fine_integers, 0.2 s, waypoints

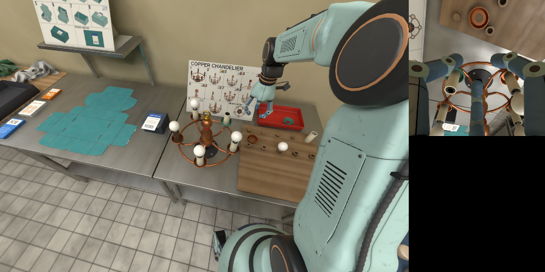R 496 -53 1082, -1 -1 -100, -91 42 1, 42, tips 0 -29 147, 25 15 146, -25 15 146. Base. Head -4 54. Camera 43 205 1547, 59 -4 -81, -7 -100 0
49649,-5306,108210,16781,-26408,-1,4246,0,-2939,14653,2543,1463,14607,-2503,1456,14616,0,0,0,-701,9432

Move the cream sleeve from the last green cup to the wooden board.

52081,-666,108710,18140,-25494,10,4371,0,-2950,14683,2634,1529,14607,-2598,1517,14638,-11,-1,0,-694,9428
